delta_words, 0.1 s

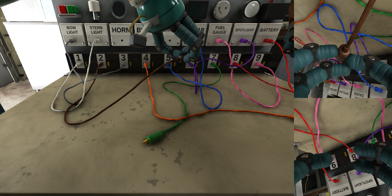R 345 60 311, 0 74 68, -93 -25 27, 25, tips 0 -21 129, 12 21 131, -12 21 131. L 90 67 317, 61 75 28, -60 19 78, 0, tips 0 11 130, 12 -13 132, -12 3 129. Base. Head 0 29. Camera 190, 0 48 88, 100 0 0

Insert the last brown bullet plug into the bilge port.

R right 0 close 1t500500500i500501500m500500500 L left 15 up 14 away 22 ccw 10t500492495i500513494m500502498 B500500500
